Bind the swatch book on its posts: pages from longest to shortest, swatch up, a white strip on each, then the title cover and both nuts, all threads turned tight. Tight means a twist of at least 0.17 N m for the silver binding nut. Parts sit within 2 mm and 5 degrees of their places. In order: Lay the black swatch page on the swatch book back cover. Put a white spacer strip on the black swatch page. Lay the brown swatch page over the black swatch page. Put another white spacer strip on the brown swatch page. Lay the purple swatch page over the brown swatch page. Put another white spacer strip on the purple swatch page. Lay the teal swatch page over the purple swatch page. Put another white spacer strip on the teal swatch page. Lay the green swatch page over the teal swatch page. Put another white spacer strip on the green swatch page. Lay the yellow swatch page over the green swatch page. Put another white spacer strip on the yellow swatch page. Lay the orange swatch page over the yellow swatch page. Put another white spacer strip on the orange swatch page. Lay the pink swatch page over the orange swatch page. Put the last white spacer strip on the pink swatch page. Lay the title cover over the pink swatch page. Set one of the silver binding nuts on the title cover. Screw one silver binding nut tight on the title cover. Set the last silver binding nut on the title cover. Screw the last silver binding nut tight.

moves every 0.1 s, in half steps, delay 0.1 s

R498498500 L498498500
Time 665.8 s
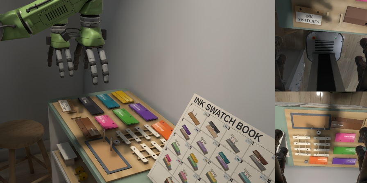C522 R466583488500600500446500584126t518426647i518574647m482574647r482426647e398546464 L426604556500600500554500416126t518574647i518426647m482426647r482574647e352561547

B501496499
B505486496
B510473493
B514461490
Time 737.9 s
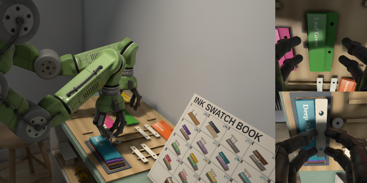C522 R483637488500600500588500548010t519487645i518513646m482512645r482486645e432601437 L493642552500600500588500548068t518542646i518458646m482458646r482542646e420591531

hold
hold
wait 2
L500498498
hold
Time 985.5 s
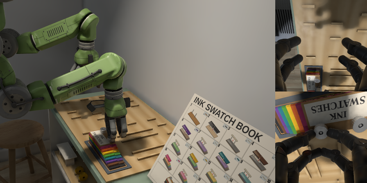C522 R489639487508600502472500596016t517484646i518517646m482505641r482495641e417591450 L455616545500600500588500548069t518542647i518458647m482458647r482542647e381575538

R498498500500508500500i496460476
Ri496460476
Ri496460476
R498498500500504500500i496460476
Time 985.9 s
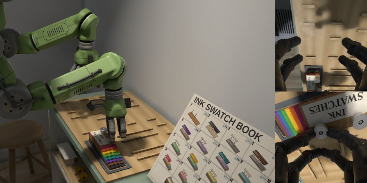C522 R489639487508600502477500597016t517484646i518517646m482505641r482495641e417591450 L455616545500600500588500548069t518542647i518458647m482458647r482542647e381575538

R498498498500514500500i496460476
R498498496500526500500i496460476
R498498496500532500500t502529485i496460476
R498498496500530500500i495460476
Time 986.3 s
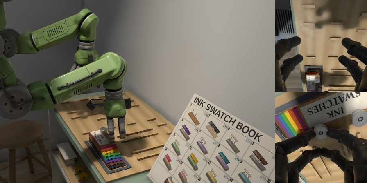C522 R489638486508600501490500600016t517484646i518517646m482505641r482495641e417591450 L455616545500600500588500548069t518542647i518458647m482458647r482542647e381575538

R498498498500520500500i495460476
Rt503529484i495460476
Ri495460476
Rt501529484i495462477
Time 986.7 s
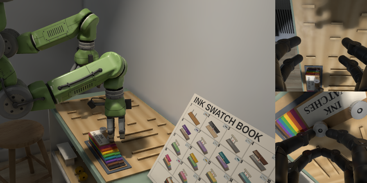C522 R490638485508600500499500600014t519484646i518515645m482505641r482495641e417591450 L455616545500600500588500548069t518542647i518458647m482458647r482542647e381575538

Rt500523489i497471485m500480488r500520488
Rt500508497i498489496m500493497r500507497
R492500502t500499500i500501500m500501500r500499500
R492498500t500499500i500501500
R492498500500500500500t500499500i500501500m500501500r500499500
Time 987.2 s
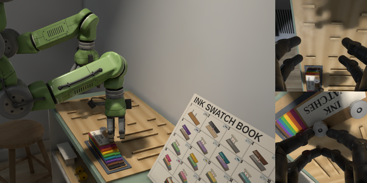C522 R489638486508600500499500600019t519482646i518517646m482507642r482493642e417591450 L455616545500600500588500548069t518542647i518458647m482458647r482542647e381575538

Rt500499500i500502500m500501500r500499500
Rt500495500i500505500m500508501r500492501
Rt500489500i500511500m500516503r500484503
R498498500i500512500m500517504r500484504
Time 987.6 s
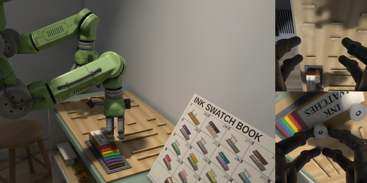C522 R489638486508600500499500600030t519476647i518522646m482514643r482486643e417591450 L454616545500600500588500548069t518542647i518458647m482458647r482542647e381575538

Rt500496500i500506501m500513503r500487503
R500498500
R500494500m500504500
R498488500i500499500m500502500r500498500
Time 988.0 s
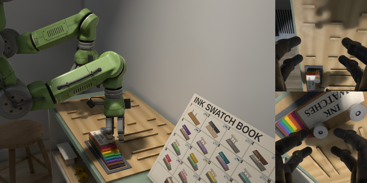C522 R489637486508600500499500600040t519472647i518528647m482526646r482474646e417591450 L455616545500600500588500548069t518542647i518458647m482458647r482542647e381575538

R498480500
R500472500
R508464502500496502500
R514460507500494504500
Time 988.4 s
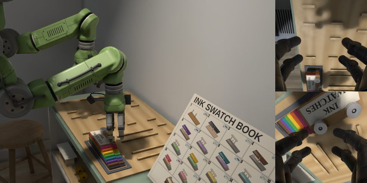C522 R489632486508600500498500600040t519472647i518528647m482527646r482473646e419590451 L454616545500600500588500548069t518542647i518458647m482458647r482542647e381575538

R526458511500492504500
R533460515500490504500
R535466515500490504500
R535472515500490504500
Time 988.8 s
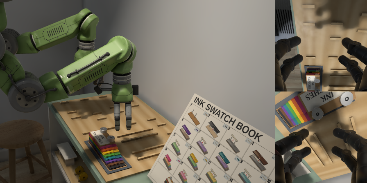C522 R496624489505600500492500600040t519472647i518528647m482527646r482473646e427586455 L455616545500600500588500548069t518542647i518458647m482458647r482542647e381575538

R530478513500490504500
R524482511500490504500
R518486509500492504500
R514490507500492504500
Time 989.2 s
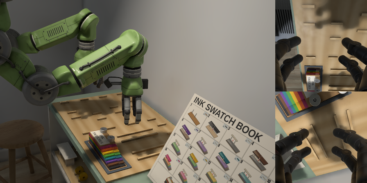C522 R501621491501600500485500599040t519472647i518528647m482527646r482473646e435583459 L455616545500600500588500548069t518542647i518458647m482458647r482542647e381575538

R506494504500494502500
hold
hold
hold
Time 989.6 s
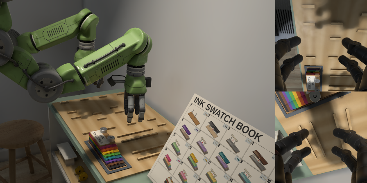C522 R502620492500600500482500598040t519472647i518528647m482527646r482473646e436582459 L455616545500600500588500548069t518542647i518458647m482458647r482542647e381575538

hold
hold
hold
hold
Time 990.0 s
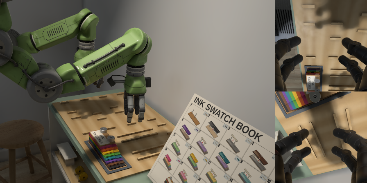C522 R502620492500600500482500598040t519472647i518528647m482527646r482473646e436582459 L455616545500600500588500548069t518542647i518458647m482458647r482542647e381575538

hold
hold
hold
hold
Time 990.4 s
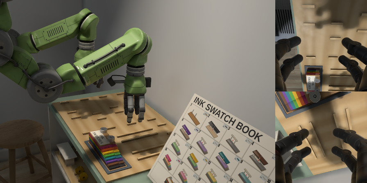C522 R502620492500600500482500598040t519472647i518528647m482527646r482473646e436582459 L455616545500600500588500548069t518542647i518458647m482458647r482542647e381575538

done
